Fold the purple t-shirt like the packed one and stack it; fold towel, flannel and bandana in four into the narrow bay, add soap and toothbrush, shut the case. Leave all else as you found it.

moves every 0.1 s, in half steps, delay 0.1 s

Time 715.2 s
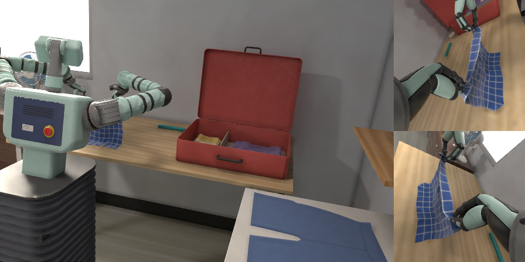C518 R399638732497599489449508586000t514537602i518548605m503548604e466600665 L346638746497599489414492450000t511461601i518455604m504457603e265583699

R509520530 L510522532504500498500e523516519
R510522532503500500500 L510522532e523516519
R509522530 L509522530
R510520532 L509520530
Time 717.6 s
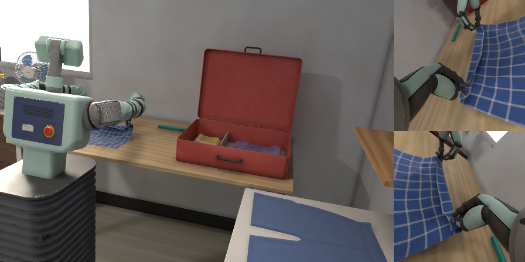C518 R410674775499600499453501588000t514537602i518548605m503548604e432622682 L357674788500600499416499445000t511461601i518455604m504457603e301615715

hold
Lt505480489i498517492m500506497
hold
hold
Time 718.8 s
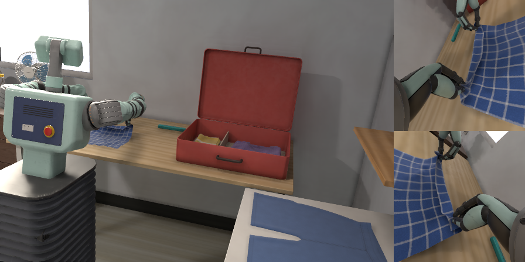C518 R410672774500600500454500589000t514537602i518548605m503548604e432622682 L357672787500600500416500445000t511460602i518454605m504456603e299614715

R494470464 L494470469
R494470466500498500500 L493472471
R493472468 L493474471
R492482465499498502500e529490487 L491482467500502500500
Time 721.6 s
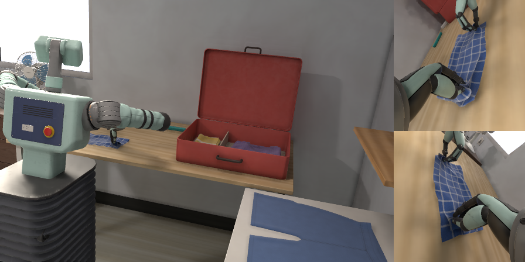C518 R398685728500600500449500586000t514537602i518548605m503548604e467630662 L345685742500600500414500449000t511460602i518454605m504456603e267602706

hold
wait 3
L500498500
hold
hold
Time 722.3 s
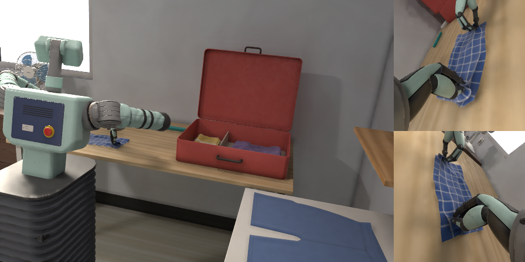C518 R398685728500600500449500586000t514537602i518548605m503548604e467630662 L345685743500600500414500449000t511460602i518454605m504456603e268603706

hold
R498500493 L499498492
R498502490 L497500487
R498502490 L496502486503502500500
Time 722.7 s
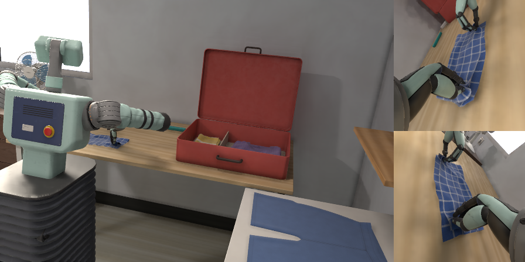C518 R398686728500600500449500586000t514537602i518548605m503548604e467630662 L345686742500600500414500449000t511460602i518454605m504456603e267603706

R499500492 L496502486
R499500494 L498498490500500500500
hold
hold
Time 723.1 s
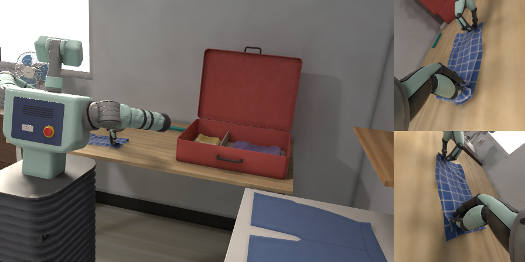C518 R398686727500600500449500586000t514537602i518548605m503548604e467631661 L344686740500600500414500450000t511460602i518454605m504456603e266604705

R500496497
Lt505480489m500506497
R501496496t502516493i498485494m501494498 L500498497t504486493i498513494m500504498
R502496494t500502499i499495498m500499500 L498498496t503500500i499504499m500498501
R502498494t499493502i500501500m500502501 L497498495t502510503i500496501m499494502
R502498494t500491502i502503500m500503500 L497496495t503511503
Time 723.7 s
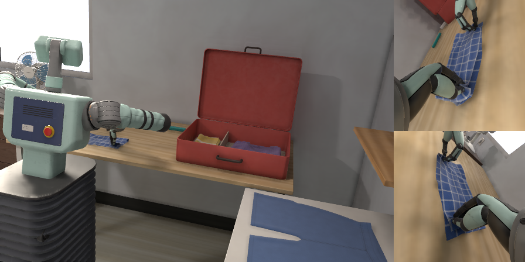C518 R398686726500600500449500586000t513536603i516548605m504548605e468630661 L344686740500600500414500450000t510461602i517454605m504455604e266604705

R502496494t500488502i501506500m500506500 L497496495t503515503i500493500m499493501
R502496494t500494501i500504500m500503500 L497498495t501506501i500498500m500498500
R502498494t500495500i500505500m500504500 L497498495t500506500i500495500m500494500
R502498494 L497498495t500501500i500499500m500498500
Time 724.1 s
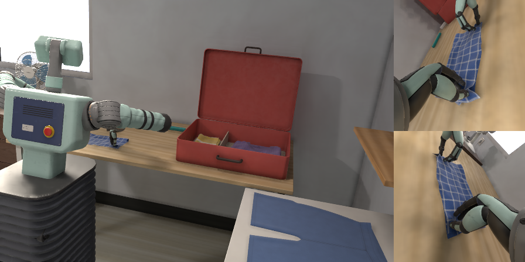C518 R398686725500600500449500586014t513526605i518552605m503553605e468630660 L343686740500600500414500450013t513474605i518448605m503449605e265604704

R504496493t500496500i500505500m500505500 L497498495t500505500i500494500m500494500
Ri500502500m500503500 L497496495t500501500i500498500m500499500
R502498494t500495500i500505500m500505500 L497496495t500506500i500494500m500494500
R502498494
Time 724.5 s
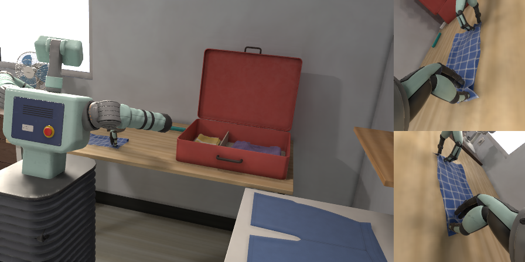C518 R399686724500600500449500586022t513522605i518557605m503557605e469630659 L342686739500600500414500450020t513477605i518444606m503444605e264603704

L498498496
hold
hold
hold
R500480497t500499500m500501500 L501480498
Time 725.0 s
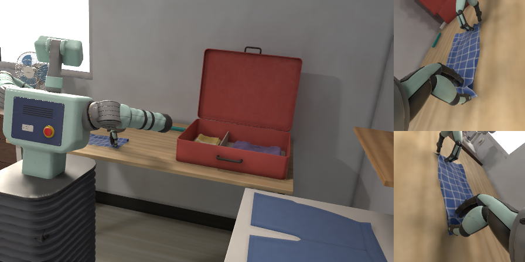C518 R399686724500600500449500586029t513519604i518560605m503560605e469630659 L342686739500600500414500450029t513482605i518440606m503440605e264603703

R500464497t500498500i500501500 L500462497
R500458497 L501456496
R497458500t500497500i500502500m500502500 L500458497
R488464511500488500500m500502500 L496460499
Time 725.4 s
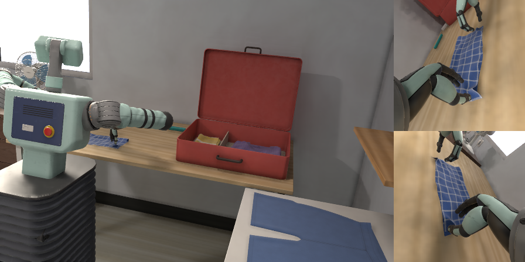C518 R399680724500600500449500586031t512518604i518561605m503561605e470627660 L342680739500600500414500450029t513482605i518440606m503440605e263599702

R477470522500476500500t500497500i500503500m500503500 L493460499
R471474525501472498500m500503500 L490460500
R470474527500472500500t500497500i500503500m500503500 L488460498
R470472527500472500500t500497500i500503500m500503500 L488460498
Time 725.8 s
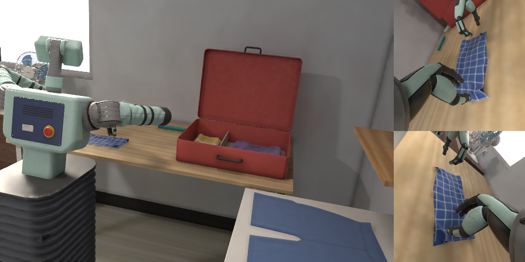C518 R395674728500600500437500578037t512515604i518564605m503564605e467623664 L340672739500600500414500450029t513482605i518440606m503440605e260594700

R473472527501472498500 L490458500
R473474527500472500500t501497500i500503500m500503500 L490458500
R474474525500474500500 L491462498
R486484514500484500500 L494476498
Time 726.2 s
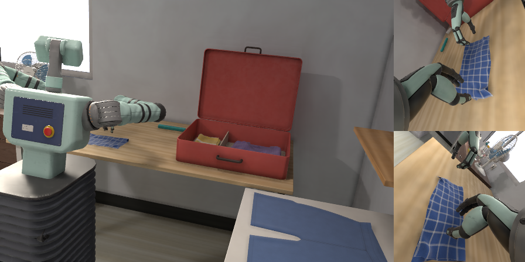C518 R388669735501600500422501563043t512512604i518567605m503567605e459621670 L338663739500600500414500450029t513482605i518440606m503440605e257590697

R496492502502496501500t500499500
hold
hold
hold
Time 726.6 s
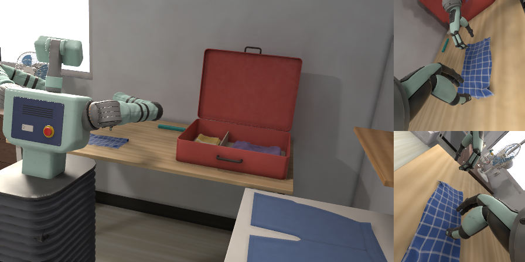C518 R386667737500600500418500557046t513510604i518568605m503569605e457621672 L337661740500600500414500450029t513482605i518440606m503440605e256589695

hold
R485514508500488500500
R469530519500476500500
R464534522500472500500
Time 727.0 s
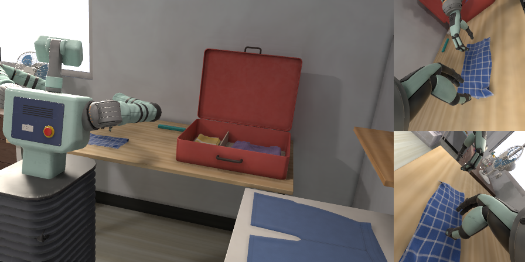C518 R384670738500600500414500552046t513510604i518568605m503569605e455622673 L337661739500600500414500450029t513482605i518440606m503440605e256589695

R464534522502470501500
R464534522502470501500
R466536519502474501500
R478548511503484500500
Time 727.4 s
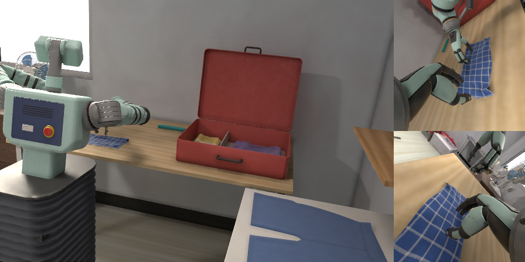C518 R376678744499600499405500531046t513510604i518568605m503569605e441629678 L337661740500600500414500450029t513482605i518440606m503440605e256589695

R492556501
R500534497
hold
R500498497
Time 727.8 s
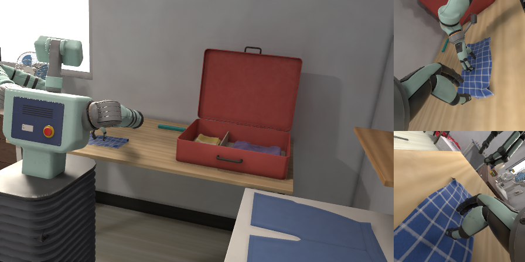C518 R373688745500600500404500527046t513510604i518568605m503569605e433634679 L337661740500600500414500450029t513482605i518440606m503440605e256589695

hold
hold
hold
R503500497
R503502497
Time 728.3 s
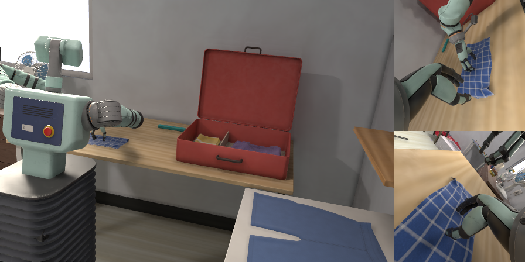C518 R373688745500600500404500527046t513510604i518568605m503569605e433634679 L337661740500600500414500450029t513482605i518440606m503440605e256589695

R501502496
R501502496
R503504497
hold
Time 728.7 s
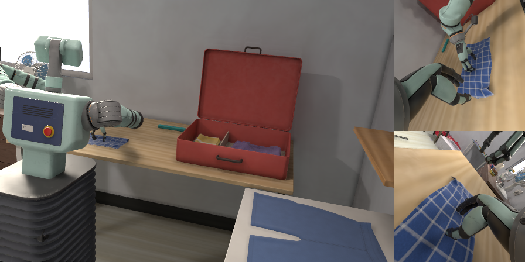C518 R373688745500600501404500527046t513510604i518568605m503569605e433635678 L337661739500600500414500450029t513482605i518440606m503440605e256589695

hold
Rm500500501
Ri500500501
hold
hold
hold
Ri499501500
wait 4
Rt500503500i500499500m500499500
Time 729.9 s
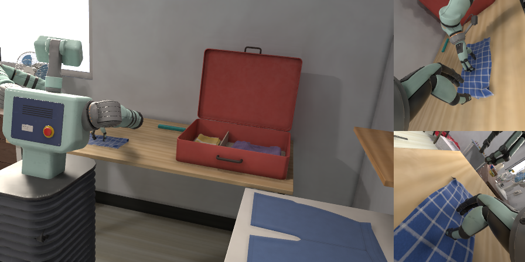C518 R373688745499600501404499527046t513510604i517568606m503569605e433635678 L337661739500600500414500450029t513482605i518440606m503440605e256590696

Rt500509499i500495499m500497499
Rt501515498i500491499m500495499
Rt501515498i500490499m500494499
Rt501515497i500489498m500494499
R503504497t500506499i500493499m500495500
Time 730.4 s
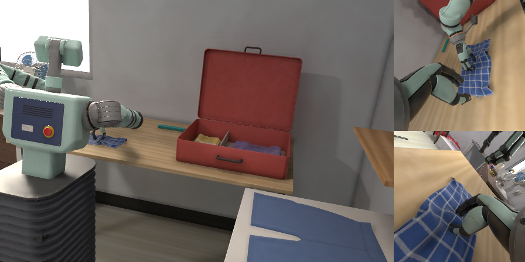C518 R373688745499600501404499527026t513523603i517561605m503563604e432635678 L337661739500600500414500450029t513482605i518440606m503440605e256590696

Rt500502500
Rt500495502i500501501m500500501
R503504497t499490502i500505501m500503501
Rt499489502i500506501
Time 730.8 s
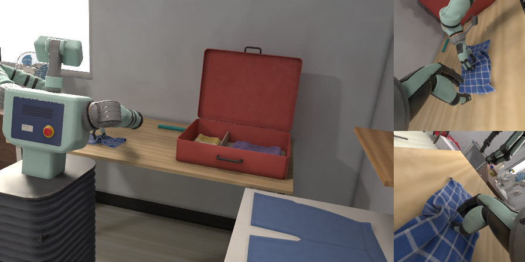C518 R373688745499600501404499527020t513526603i517557604m503560604e432635678 L337661739500600500414500450029t513482605i518440606m503440605e256589695

Rt499488501i501507501m500504501
Rt500489501i501507501
R503506497t500490501i501506501m500503501
Rt500492501
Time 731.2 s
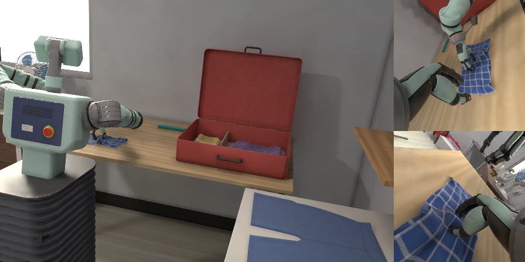C518 R373688745500600501404499527033t513517604i518562605m503562605e432635678 L337661739500600500414500450029t513482605i518440606m503440605e256589696

Rt500500501i500501501m500501501
R503504497t501510499i500495500m500498500
Rt502519497i499490498m500495499
Rt502522494i499487497m500493498
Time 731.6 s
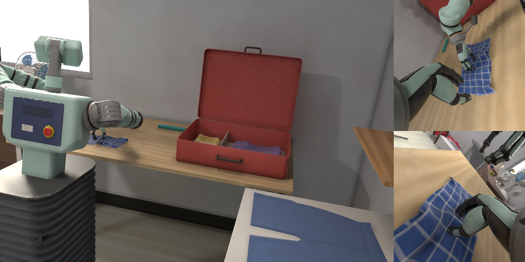C518 R373688745500600501404500527031t513518604i518562605m503562605e432635679 L337661739500600500414500450029t513482605i518440606m503440605e256590696

Rt502519494i499487497m500493498
Rt500508498i500493499m500495500
R504502495t499498502i500499501m500499501
R504504495t499495503m500500501
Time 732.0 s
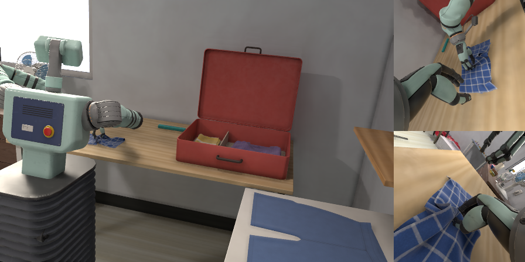C518 R373689745500600501404499527005t514536600i517552603m503555603e432635678 L337661739500600500414500450029t513482605i518440606m503440605e256589695

Rt499495503i500501501m500500501
R503506497t500495502m500499501
Rm500500501
Rt500494501i501503501m500501501
Rt499491502i501506501m500503501
Rt499490502i501507501m500504501
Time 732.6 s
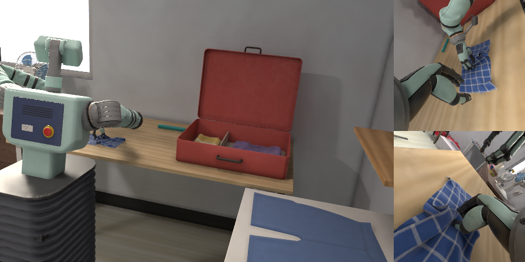C518 R373688745499600501404499527009t513531603i517551604m503554604e432635678 L337661739500600500414500450029t513482605i518440606m503440605e256589696

Rt499490501i500507501m500504501
R504504495t500489501i500506501m500504501
Rt500489501i500506501m500504501
R503506497t500491501m500504501
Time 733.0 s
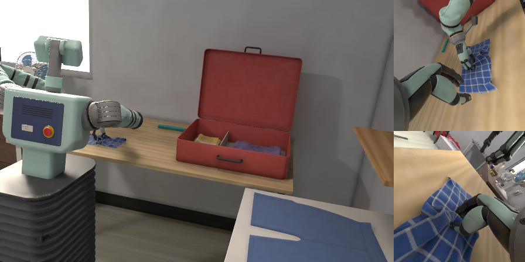C518 R373688745500600501404500527020t512524603i518556604m503557605e432635678 L337661739500600500414500450029t513482605i518440606m503440605e256590696

Rt500497501i500503501m500502501
Rt501509499i500496500m500498500
R503504497t502520495i500489497m500494498
Rt503529490i499483495m500491497
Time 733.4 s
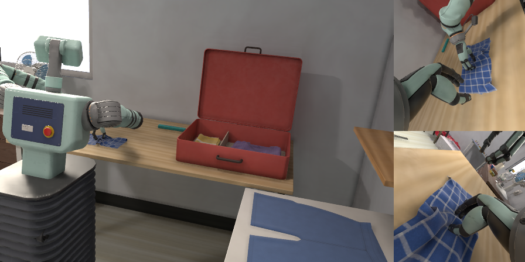C518 R373688745500600501404500527024t513521604i518558605m503558605e432635678 L337661739500600500414500450029t513482605i518440606m503440605e256590696

Rt503523490i499485495m500491497
R503502497t502514494
R503504497t502514494i500488496m501494499
Rt501513495i500489496
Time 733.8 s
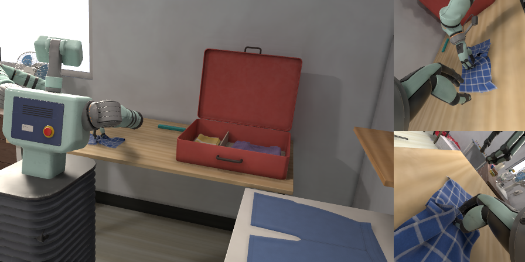C518 R373689745500600501404499527001t515537600i517550603m503551603e432635678 L337661739500600500414500450029t513482605i518440606m503440605e256589695

Rt501515493i500486495m500493498
Rt501515493i500487495m500493498
Rt501517492i500485494m500492497
hold
Rt501518491i499485494m500492497
hold
Ri499484494m501491497
Rt501519491
R503504497
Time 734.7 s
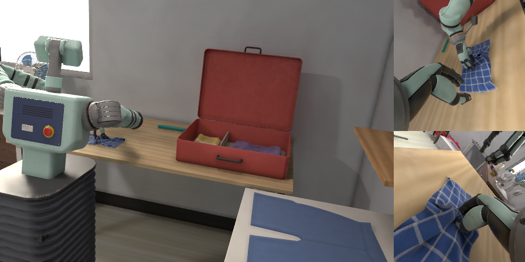C518 R373688745499600501404499527000t515537601i517549604m503549605e432635678 L337661739500600500414500450029t513482605i518440606m503440605e256589696

Rt501520490i500484493m500491496
hold
Ri498484493
Rt500520490m500491496
hold
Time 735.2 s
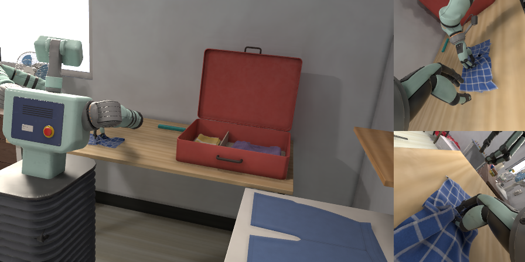C518 R373688745500600501404499527000t516537602i520548604m503548604e432635678 L337661739500600500414500450029t513482605i518440606m503440605e256590696

Ri501483493
hold
Rt502520490
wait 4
R501496498
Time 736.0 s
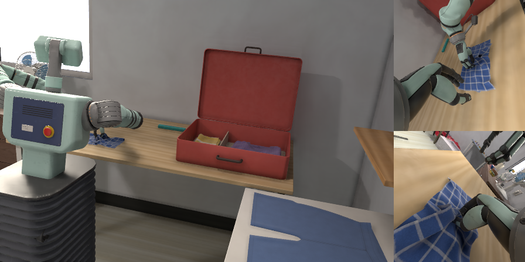C518 R373688745500600501404499527000t514537602i514549604m503546604e432635678 L337661739500600500414500450029t513482605i518440606m503440605e256590696

R503486497
R503478497t502521489i503482492
R503472497m501492496
R501470496
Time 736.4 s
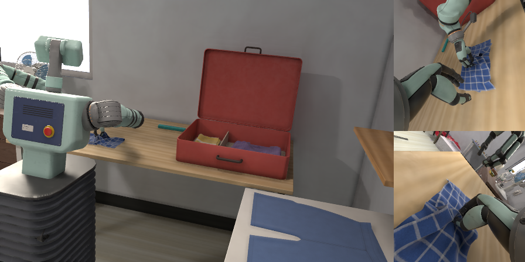C518 R373685745500600500404500527000t514537602i514549605m503546604e434634679 L337661740500600500414500450029t513482605i518440606m503440605e256590695

R501470496t502521489
R501470498
R501470498
R503470497
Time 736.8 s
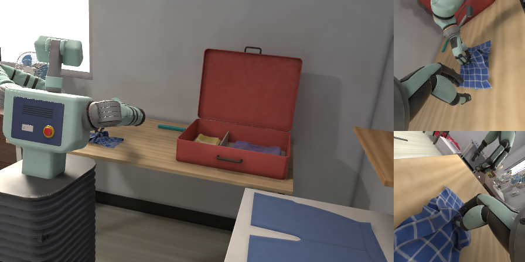C518 R373679745500600501404500527000t515538602i515549605m502546604e435631679 L337661739500600500414500450029t513482605i518440606m503440605e256589695

R503470497
R501470496
R501470496
R501472498497500500500
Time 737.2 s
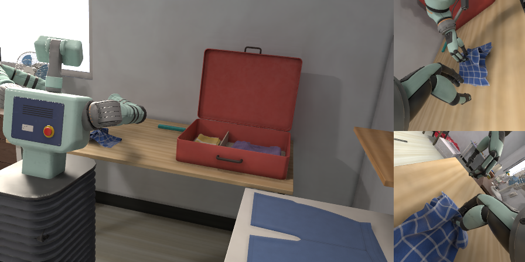C518 R373673745500600501404500527000t515538602i515549605m502546604e436628680 L337661739500600500414500450029t513482605i518440606m503440605e256589695

R501474498
R501482496500502500500
hold
R503496497
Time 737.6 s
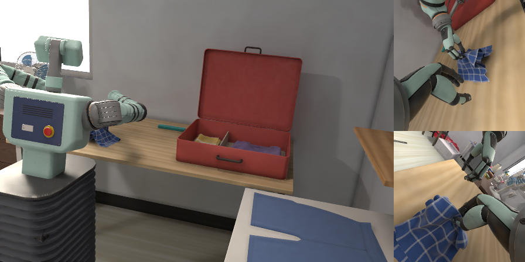C518 R373669745500600500404500528000t515538602i515549605m502546604e437625680 L337661740500600500414500450029t513482605i518440606m503440605e256589695

hold
hold
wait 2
R501486496
R500476497
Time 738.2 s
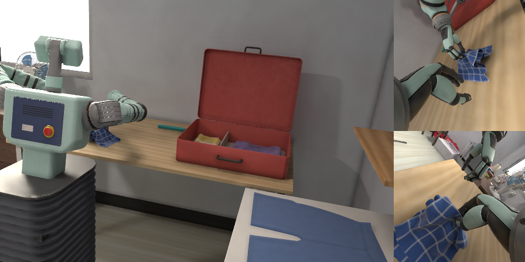C518 R373669745500600499404500528000t515538602i515549605m502546604e437625680 L337661740500600500414500450029t513482605i518440606m503440605e256589695

R500474497502498501500
R501474496
R503472497
R501474498
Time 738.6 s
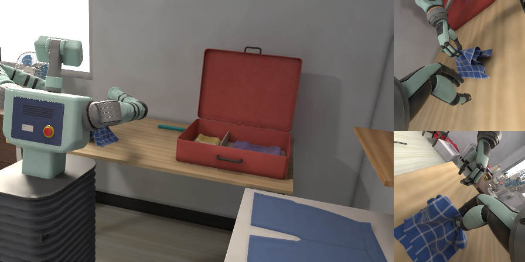C518 R373664745500600500404500527000t515538602i515549605m502546604e437623681 L337661739500600500414500450029t513482605i518440606m503440605e256589695

R500484497
hold
hold
R503496497
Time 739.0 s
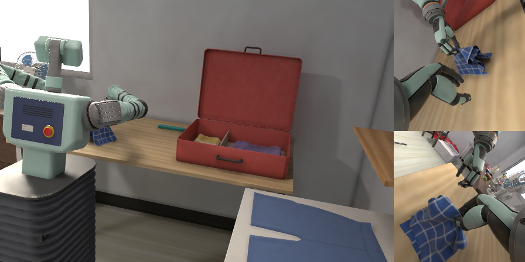C518 R373661745499600500404499527000t515538602i515549605m502546604e437621681 L337661740500600500414500450029t513482605i518440606m503440605e256589695

hold
hold
R504496495
hold
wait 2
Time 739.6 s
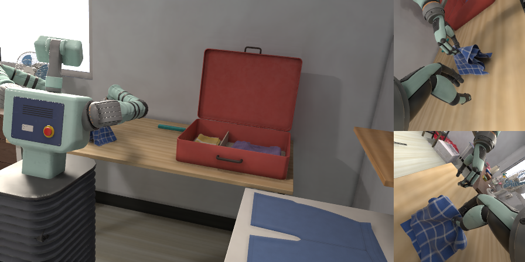C518 R374661745499600500404499527000t515538602i515549605m502546604e438621681 L337661740500600500414500450029t513482605i518440606m503440605e256589695

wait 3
R504476495500502500500 L503482497
R506454492500504500500 L503468497
R506448492501504498500 L503462497e501484496
R508448494500504500500 L503462497e505480497
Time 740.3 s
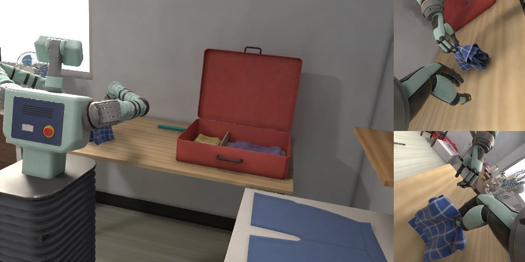C518 R374655744500600500404500529000t515538602i515549605m502546604e439619681 L337657740500600500414500450029t513482605i518440606m503440605e256588695

R508448494500504500500e507466501 L501464498e503486497
R508448494500504500500 L501464498
R508446494500506500500 L501464498
R509452492498506499500 L503466497i500499500
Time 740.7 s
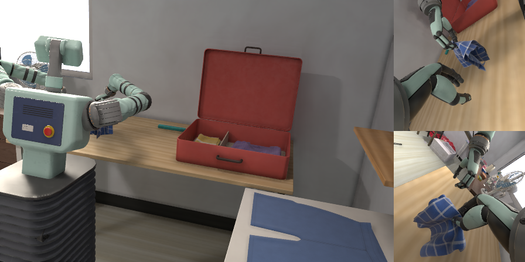C518 R376644744500600500405500532000t515538602i515549605m502546604e442611681 L337649740500600500414500450029t513482605i518440606m503440605e255585693

R523462488497514500500 L509472495
R537474484497524500500 L516482493t500501500i500499500m500499500
R544480482498530499500 L521484494
R544482482498530499500 L521486494t500501500i500499500m500499500
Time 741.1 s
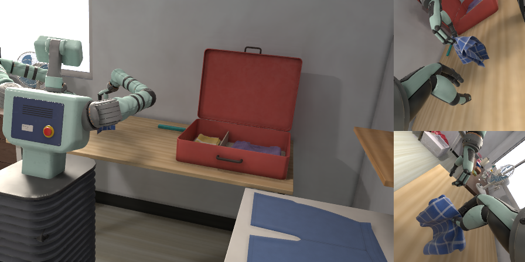C518 R381638741501600499411501545000t515538602i515549605m502546604e447606678 L339644739500600500414500450030t513482605i518439606m503439605e256583693

R542482480496530499500 L518486494500502500500m500499500
R541480482496530499500 L518486494t500501500i500499500m500499500
R541480482497528497500 L519486495t500501500m500499500
R541480482497528497500 L519486495t500502500i500499500m500499500
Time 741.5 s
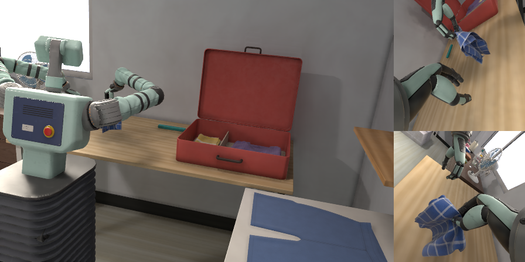C518 R391634738501600497423503564000t515538602i515549605m502545604e457602673 L343642738500600500413500450032t513483605i518438606m503438605e258582694

R541480482497530500500i501481492 L519486493500502500500m500499500
R544482482498530499500 L518486494i500499500m500499500
R544482482497528497500 L518486494i500499500m500499500
R541480482497528497500t500520489m501496499 L518484494t500501500i500498500m500499500
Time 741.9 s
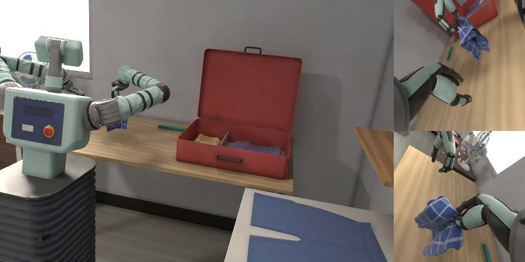C518 R400630734501600495440505580000t516539602i520549605m503541602e464596667 L347640738500600500413500451035t513484605i518437606m503437605e261581696

R541480482496530499500t500520489 L518484494500502500500i500499500m500499500
R541480482496530499500 L518486494t500502500i500499500m500499500
R541480482497528497500i495481491 L518488494m500499500
R541482482497528497500t500521489i495480491 L518486494i500499500m500499500
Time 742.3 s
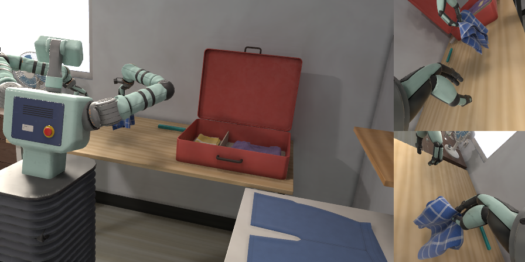C518 R409627731501600492459508591000t517539602i521549605m504540602e469591661 L351637737500600500412500452037t513485605i518436606m503436605e264579697

R541480482497530497500m500497498 L518484494500502500500m500499500
R541480482497530497500 L518486494t500501500i500498500m500499500
R541480482497530497500i497479490m500496498 L518486494i500499500
R542482483497530497500t501521488 L518486494t500502500i500499500m500499500
